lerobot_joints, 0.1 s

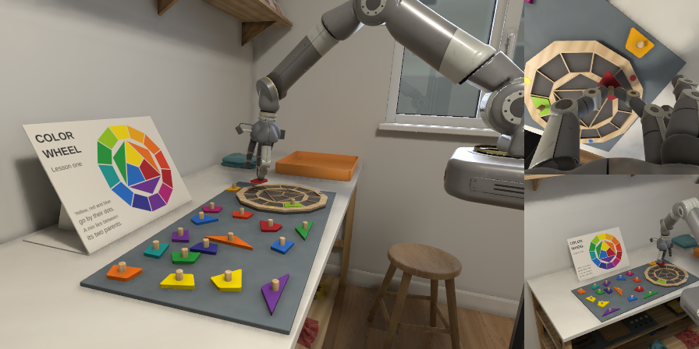R joints -7 47 -14 82 2 56 19, 724 -15 88, 9 3 -100, 68 -73 4, 9, tips 0 -18 176, 30 106 170, 0 14 178, -30 106 170. Torso joints 711. Camera 121 934 341, 52 -82 -23, -84 -54 4
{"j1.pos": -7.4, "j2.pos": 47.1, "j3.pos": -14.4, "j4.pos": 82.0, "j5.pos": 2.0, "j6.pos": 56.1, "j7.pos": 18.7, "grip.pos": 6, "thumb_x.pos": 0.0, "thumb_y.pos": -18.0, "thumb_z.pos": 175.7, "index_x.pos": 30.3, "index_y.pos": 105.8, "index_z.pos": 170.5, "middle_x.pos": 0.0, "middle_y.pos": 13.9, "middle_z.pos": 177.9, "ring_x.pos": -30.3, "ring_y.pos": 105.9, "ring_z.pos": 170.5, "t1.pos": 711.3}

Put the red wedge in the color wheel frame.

{"j1.pos": -7.0, "j2.pos": 49.4, "j3.pos": -16.4, "j4.pos": 79.5, "j5.pos": 3.4, "j6.pos": 56.3, "j7.pos": 23.9, "grip.pos": 0, "thumb_x.pos": 0.0, "thumb_y.pos": -13.4, "thumb_z.pos": 174.1, "index_x.pos": 30.3, "index_y.pos": 105.5, "index_z.pos": 170.7, "middle_x.pos": 0.0, "middle_y.pos": 7.5, "middle_z.pos": 175.4, "ring_x.pos": -30.3, "ring_y.pos": 105.5, "ring_z.pos": 170.7, "t1.pos": 711.3}
